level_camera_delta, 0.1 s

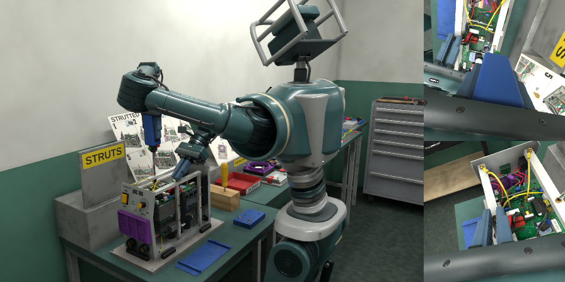R -123 424 1136, -51 64 -57, -74 0 67, 8. L -206 293 1196, 0 100 1, -82 0 57, 42. Base. Camera 1480, 0 26 97, 100 2 0

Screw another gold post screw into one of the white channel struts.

R499501501500500500511 L499508500500500500490 B500500500
